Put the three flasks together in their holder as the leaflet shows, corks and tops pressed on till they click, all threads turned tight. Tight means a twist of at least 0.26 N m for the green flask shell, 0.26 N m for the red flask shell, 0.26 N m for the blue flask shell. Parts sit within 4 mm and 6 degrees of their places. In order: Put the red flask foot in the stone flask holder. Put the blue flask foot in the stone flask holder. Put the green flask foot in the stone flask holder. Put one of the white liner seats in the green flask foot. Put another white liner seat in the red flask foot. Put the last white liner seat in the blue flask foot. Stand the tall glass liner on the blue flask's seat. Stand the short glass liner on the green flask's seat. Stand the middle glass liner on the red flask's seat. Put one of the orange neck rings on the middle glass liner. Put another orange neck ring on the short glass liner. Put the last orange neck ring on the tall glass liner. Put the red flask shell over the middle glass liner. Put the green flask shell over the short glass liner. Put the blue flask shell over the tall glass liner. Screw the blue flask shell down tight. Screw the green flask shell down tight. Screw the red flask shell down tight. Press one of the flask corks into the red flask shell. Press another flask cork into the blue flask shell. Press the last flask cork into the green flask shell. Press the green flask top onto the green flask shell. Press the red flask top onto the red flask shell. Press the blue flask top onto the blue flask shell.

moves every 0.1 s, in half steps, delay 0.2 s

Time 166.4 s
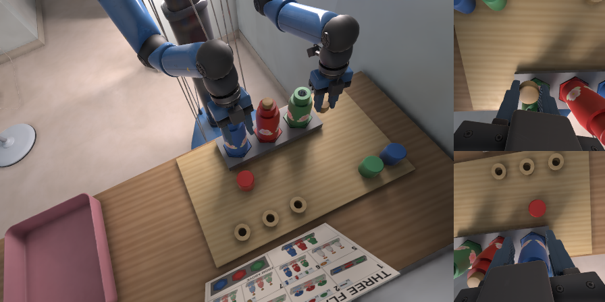C563 R484642331511597477410500457051e426616396 L546655360503599487402500479031e514618439

L463506552507488503500
L478512534507492503500
L490510515
hold
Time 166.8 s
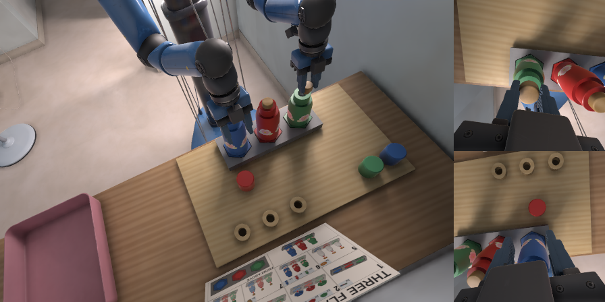C563 R484641332511597477410500457051e426616396 L536649373504599490405500468031e509620449

hold
hold
L499508502
L500518500
